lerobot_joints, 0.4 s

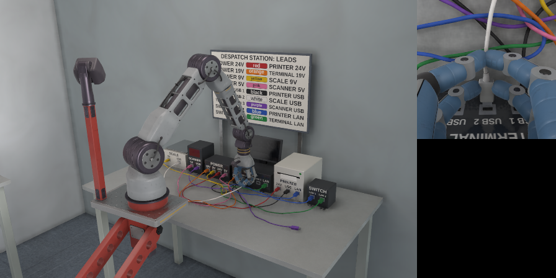R joints 21 40 113 -1 27 -104, 739 -185 849, 0 -1 -100, 10 99 -1, 0, tips 18 -5 144, 18 5 144, -18 13 145, -18 -14 145. Torso joints 441. Base. Camera -838 -1025 1661, 80 52 -31, 54 -84 -4
{"j1.pos": 21.2, "j2.pos": 40.1, "j3.pos": 113.5, "j4.pos": -0.9, "j5.pos": 26.5, "j6.pos": -104.3, "grip.pos": 0, "thumb_x.pos": 18.3, "thumb_y.pos": -5.3, "thumb_z.pos": 144.4, "index_x.pos": 18.4, "index_y.pos": 4.9, "index_z.pos": 143.9, "middle_x.pos": -18.4, "middle_y.pos": 13.0, "middle_z.pos": 145.1, "ring_x.pos": -18.4, "ring_y.pos": -13.7, "ring_z.pos": 145.2, "t1.pos": 441.0, "forward.pos": 0.0, "left.pos": 0.0, "turn_left.pos": 0.0}

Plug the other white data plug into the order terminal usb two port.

{"j1.pos": 20.6, "j2.pos": 41.4, "j3.pos": 110.4, "j4.pos": -1.0, "j5.pos": 28.4, "j6.pos": -103.8, "grip.pos": 0, "thumb_x.pos": 18.2, "thumb_y.pos": 11.5, "thumb_z.pos": 135.1, "index_x.pos": 18.4, "index_y.pos": -20.1, "index_z.pos": 128.8, "middle_x.pos": -18.4, "middle_y.pos": -15.1, "middle_z.pos": 130.3, "ring_x.pos": -18.4, "ring_y.pos": 14.5, "ring_z.pos": 130.5, "t1.pos": 441.0, "forward.pos": 0.0, "left.pos": 0.0, "turn_left.pos": 0.0}
